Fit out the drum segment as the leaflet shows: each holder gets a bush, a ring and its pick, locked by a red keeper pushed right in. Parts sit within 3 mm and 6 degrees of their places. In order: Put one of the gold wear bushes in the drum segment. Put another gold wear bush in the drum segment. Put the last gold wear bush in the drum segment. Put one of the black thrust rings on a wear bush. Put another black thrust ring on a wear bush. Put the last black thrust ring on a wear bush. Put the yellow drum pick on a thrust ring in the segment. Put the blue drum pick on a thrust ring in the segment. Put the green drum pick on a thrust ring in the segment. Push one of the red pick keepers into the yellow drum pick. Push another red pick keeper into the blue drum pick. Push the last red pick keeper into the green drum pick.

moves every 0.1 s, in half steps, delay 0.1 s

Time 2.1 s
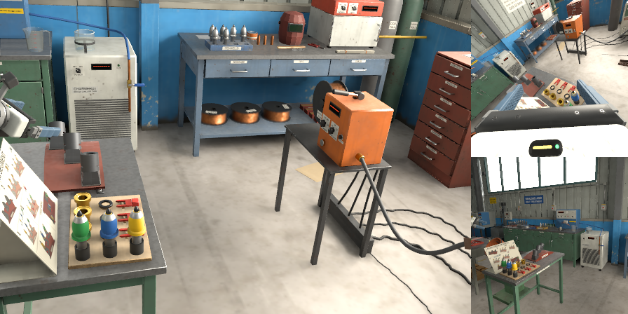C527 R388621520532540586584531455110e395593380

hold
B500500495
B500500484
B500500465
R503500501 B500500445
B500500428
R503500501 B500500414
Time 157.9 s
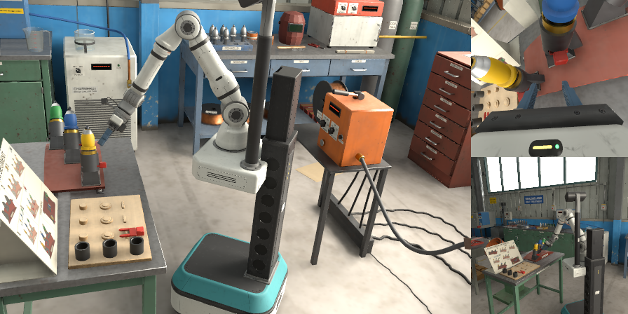C527 R381722690451574454484544588050e462602723

R574510417517492490500
R574512417517492490500
R568512415516492493500
R567512413516490495500
R564512413517490497500
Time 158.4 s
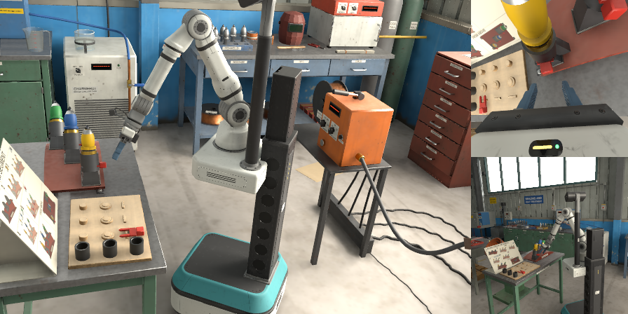C527 R400725668460584463482532593050e471599710

R562510412516490500500
R561510410515490502500
R560510409515490505500
R557512408513490506500
R551510407511492507500
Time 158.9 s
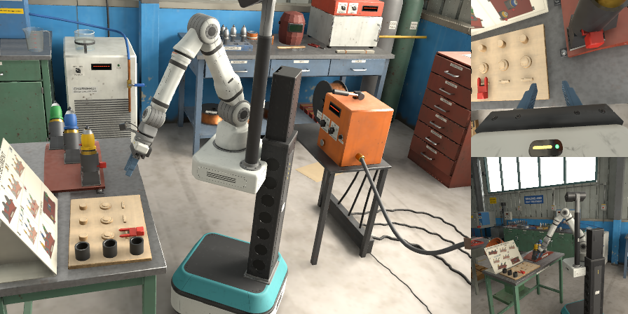C527 R417728645462588473473518595050e478599696

R549508406509492511500
R548508404508494514500
R544508402506496515500
R540508399504498514500
R537506399502500515500
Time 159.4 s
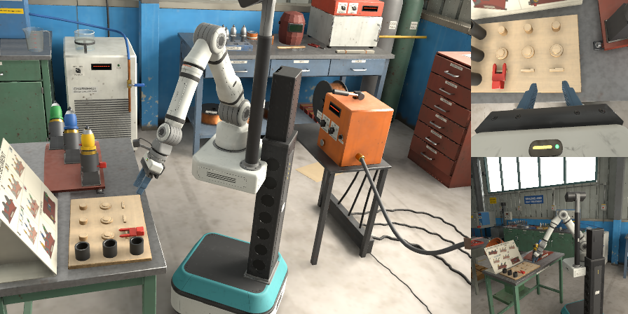C527 R430731621454586478467506594050e485604680

R536506397500502516500
R532506397499502517500
R529508399496504516500
R521514413496506516500
R515520431495508515500
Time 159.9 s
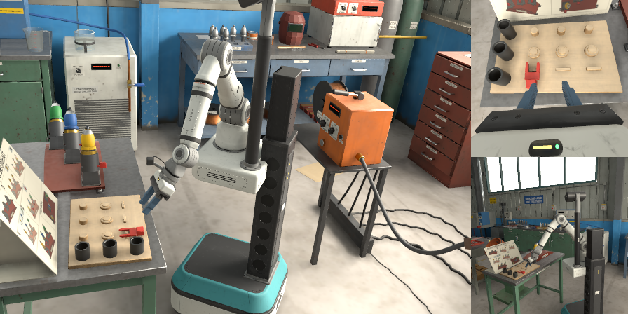C527 R439733594442579480468501595050e492615663

R506522455497508511500
R499520475500506507500
R497514490500504504500
hold
hold
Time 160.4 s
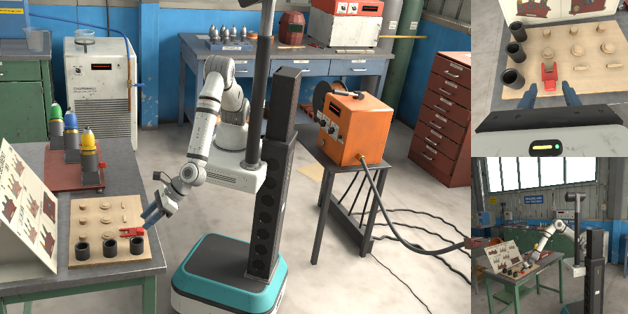C527 R441738583434573482474500597050e494624653

hold
hold
hold
R498500501
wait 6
R493518500500500500496
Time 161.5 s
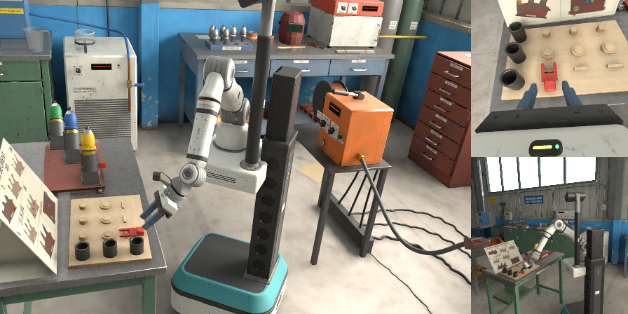C527 R440738583434573482474500597050e494624653

R486536497
R484544496
R489534497
R495520499
hold
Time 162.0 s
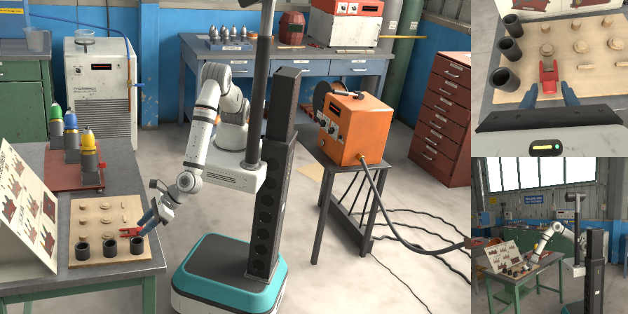C527 R438745583434573483474500597046e492630649

hold
hold
R501500502500498500467
hold
hold
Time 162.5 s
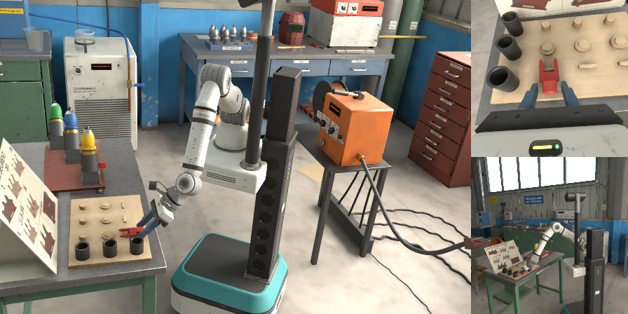C527 R437746583434573482473500596046e491630649

hold
hold
hold
hold
hold
R500478500499498498500
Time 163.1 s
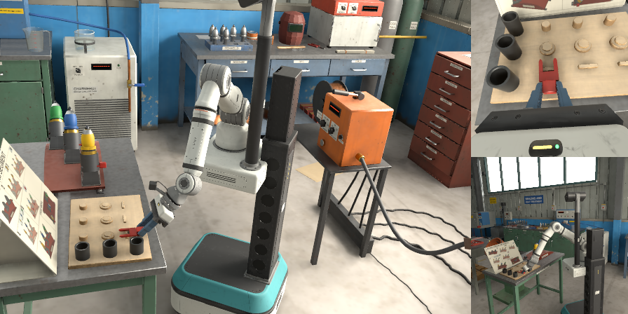C527 R437746583434573482473500596027e491630649

R499452505495496496500
R495426524492490491500
R492418545492486486500
R485426569493486484500
R481442590495488484500
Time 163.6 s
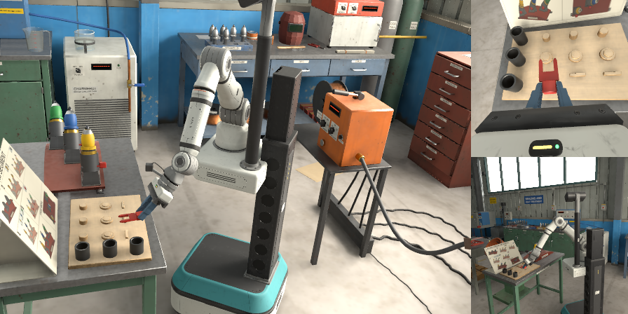C527 R436732589442576473466507594027e491618659

R479460601497492483500
R477472607498496485500
R477482609498498485500
R476486612498500485500
R473488611496502486500
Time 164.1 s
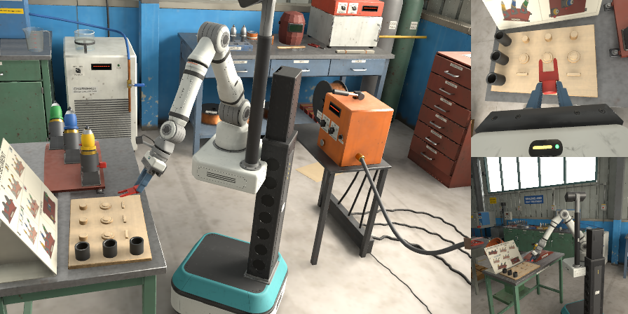C527 R430723615455583467462515591027e487602682

R472488610495506487500
R469490609492508486500
R469490609492508486500
R467492608491510489500
R466492607489512490500
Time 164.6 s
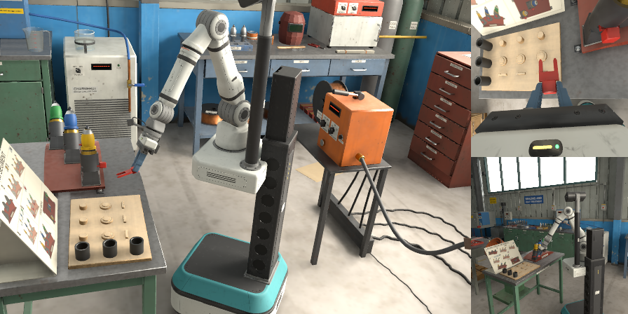C527 R422720644464586464470526592027e485596701

R461494607488512491500
R458494606487514494500
R455496604485516495500
R454496602484516496500
R451498601485514498500
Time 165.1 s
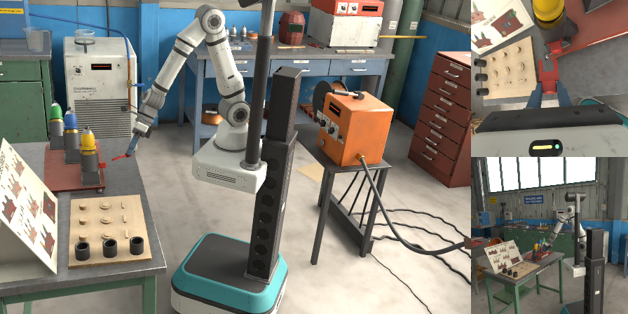C527 R411719671465583458483539591027e482594714

R448500601485514498500
R443502596484514500500
R439504597482512501500
R435506594483510503500
R431508592482508506500
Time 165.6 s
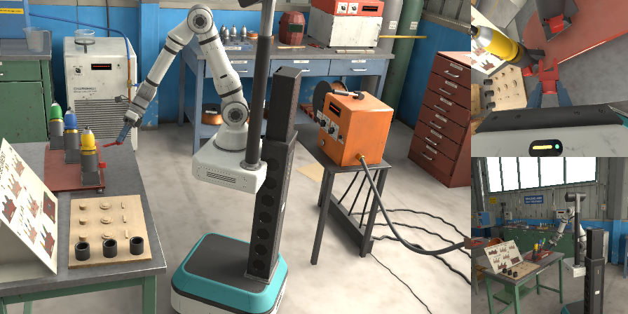C527 R396719697460577449493553585027e473596726

R428512587484506507500
R426514583483504510500
R420518578484502512500
R417520575483498515500
R415524569486496515500
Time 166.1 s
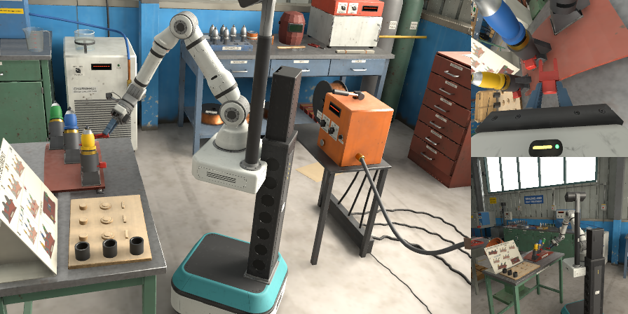C527 R377723718453565440491565576027e457606740

R414526563487494517500
R418520546490494515500
R427514530494496513500
R443506510496498509500
R461502497
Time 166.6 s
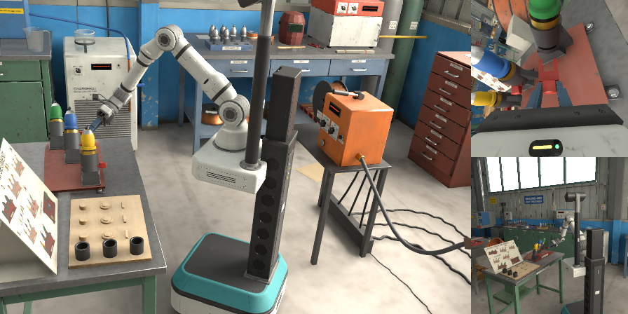C527 R356729731450553432479569569027e441623752

R479498496
R493498497
hold
hold
hold
hold
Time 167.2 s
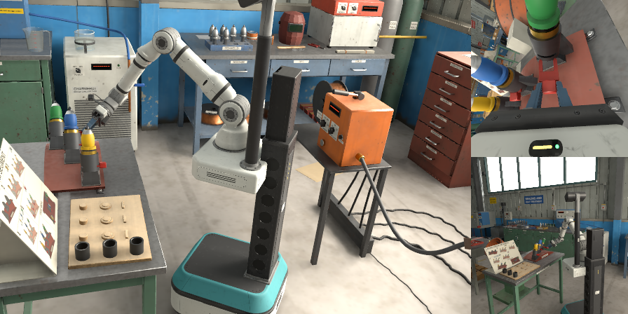C527 R352729730449552431479570569027e438626752

hold
R495498499
R487496498
R485498498
R486498497
R489498497
R491498496
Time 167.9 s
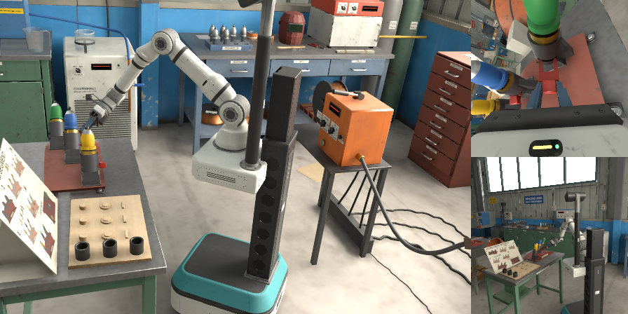C527 R349729729449552431479570569027e437627752

hold
R497498499
hold
hold
R487496498
R478496494
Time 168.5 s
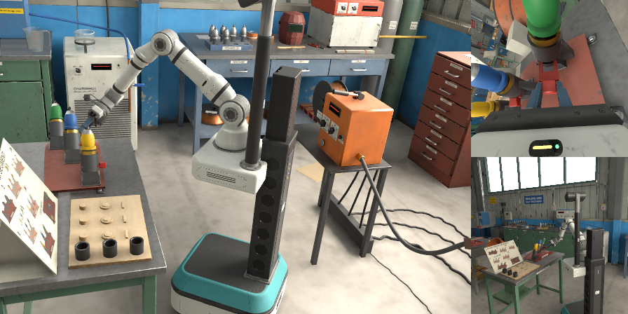C527 R348729729449552431479570569027e437628752

R473496493
R476498495
R479498496
R479498496
R479496496
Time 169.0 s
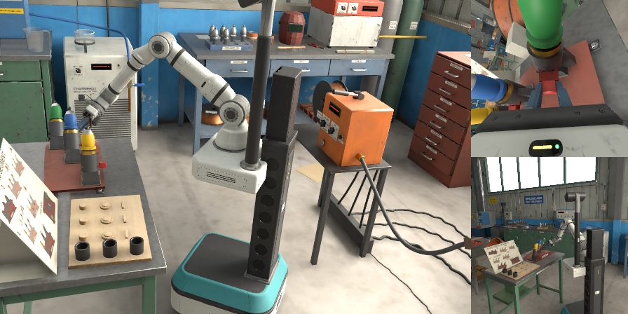C527 R342729727450552431478570569027e434631750

R479496496
R480496498
R482496497
R488496500
hold
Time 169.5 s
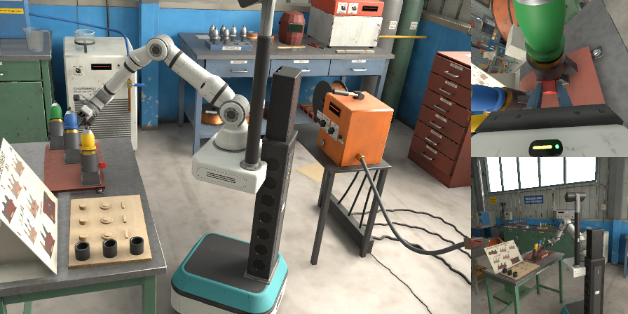C527 R338729725450552431478570568027e432634749

hold
R500500500500500500500
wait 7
R500500500500500500519
R496498500
R493496500500502500500
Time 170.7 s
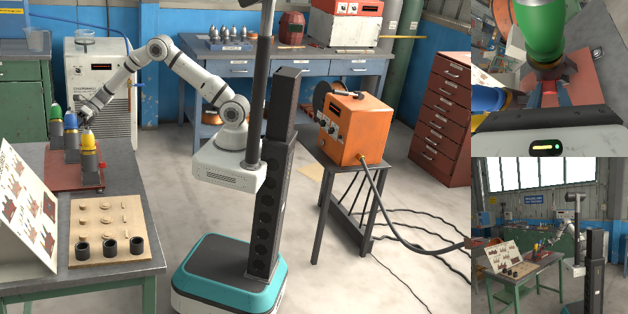C527 R338729725450552431478570568027e432634749

hold
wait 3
R500500500
hold
hold
R517492513501500502534
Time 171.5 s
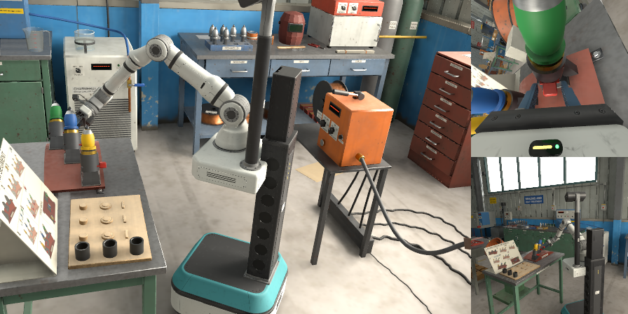C527 R337729725450552431479570569046e432634749

R539482526
R563464532509502499500
R577450528518502499500
R586434519524500502500
R588428508525498504500
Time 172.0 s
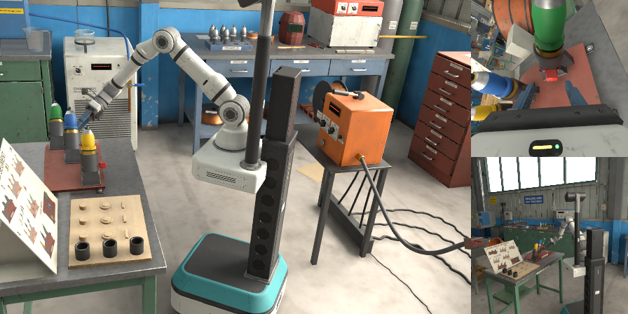C527 R348722731448556435479565573068e441623750

R587426502526498505500
R583426499526498505500
R574432500525496506500
R563444500520496507500
R547460500516498507500
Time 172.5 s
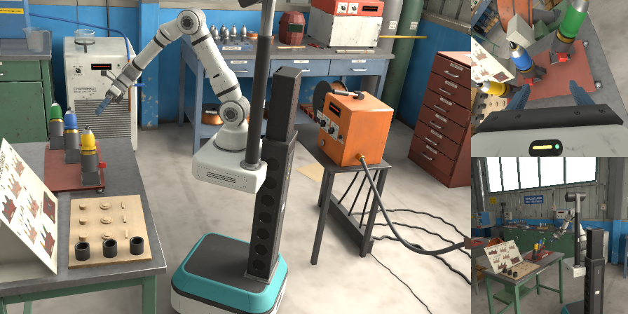C527 R369704733446566449475546585080e466601743

R531472500512498505500
R516484500
hold
hold
hold
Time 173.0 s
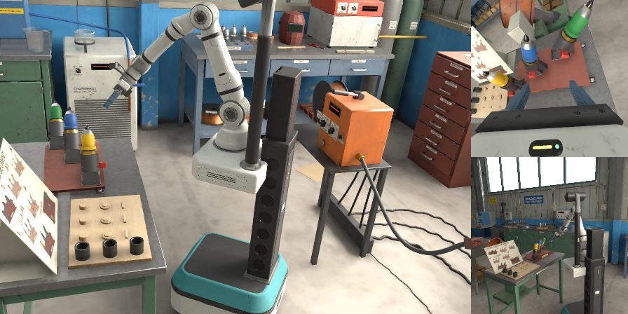C527 R376697733444569454473537589080e476596739

hold
hold
hold
hold
hold
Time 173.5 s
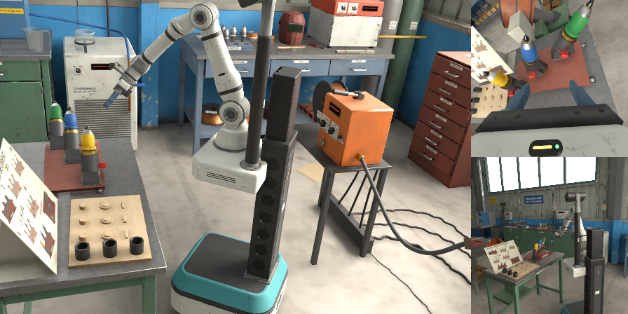C527 R376697733444569454473538589080e476596740

hold
hold
hold
hold
hold
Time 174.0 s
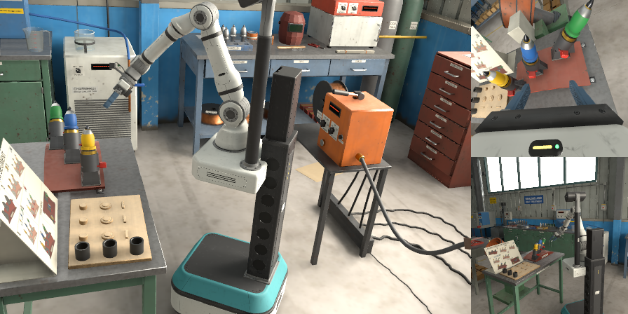C527 R376697733444569454473538589080e476596740

done
